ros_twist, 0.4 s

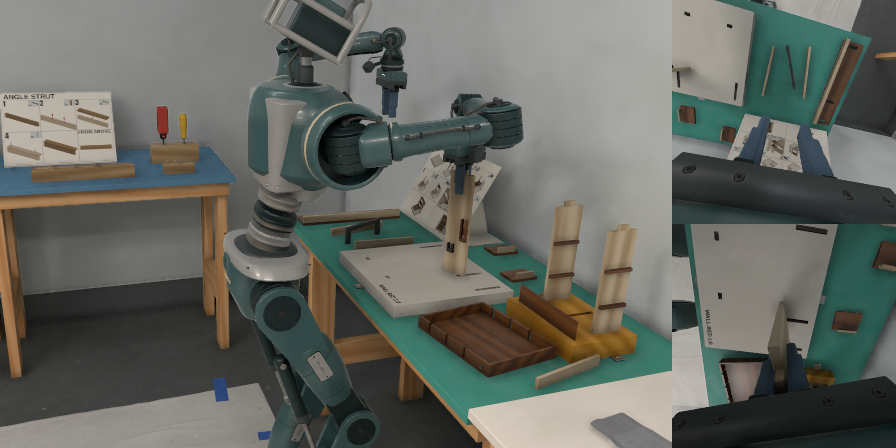R 437 -46 263, 0 -1 -100, 94 34 0, 9. L 400 330 394, 0 0 -100, 0 100 0, 36. Base. Camera -489 -1543 744, 35 88 -32, 93 -35 3

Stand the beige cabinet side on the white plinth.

right_twist: {linear: {x: 0.017, y: 0.089, z: 0.049}, angular: {x: 0.01, y: 0.00, z: 0.55}}
right_gripper: {position: 0.000}
left_twist: {linear: {x: 0.000, y: 0.000, z: 0.000}, angular: {x: 0.00, y: 0.00, z: 0.00}}
left_gripper: {position: 0.036}
cmd_vel: {linear: {x: 0.000, y: 0.000}, angular: {z: 0.000}}
